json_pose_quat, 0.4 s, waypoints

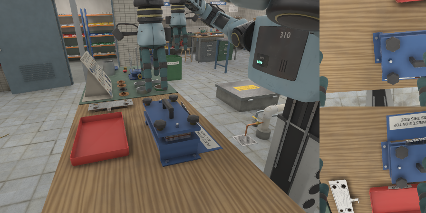R 348 -318 1194, 0 0 -100, 0 100 0, 112, tips 19 -66 131, 19 66 131, -19 66 131, -19 -66 131. L 512 60 1159, 0 0 -100, 0 -100 0, 112, tips 19 66 131, 19 -66 131, -19 -66 131, -19 66 131. Base. Camera 568 536 1291, -14 -90 -41, -99 16 -3
{"right": {"position": [0.348, -0.318, 1.194], "rotation": [0.001, 0.000, -1.000, 0.002], "gripper": 0.112, "thumb": [0.019, -0.066, 0.131], "index": [0.019, 0.066, 0.131], "middle": [-0.019, 0.066, 0.131], "ring": [-0.019, -0.066, 0.131]}, "left": {"position": [0.512, 0.060, 1.159], "rotation": [0.002, 1.000, 0.000, -0.001], "gripper": 0.112, "thumb": [0.019, 0.066, 0.131], "index": [0.019, -0.066, 0.131], "middle": [-0.019, -0.066, 0.131], "ring": [-0.019, 0.066, 0.131]}, "base": [0.000, 0.000, 0.000]}

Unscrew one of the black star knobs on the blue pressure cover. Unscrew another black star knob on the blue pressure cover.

{"right": {"position": [0.349, -0.324, 1.192], "rotation": [0.001, 0.000, -1.000, -0.002]}, "left": {"position": [0.513, 0.054, 1.159], "rotation": [-0.002, 1.000, 0.000, -0.001]}, "base": [0.017, -0.091, 0.060]}
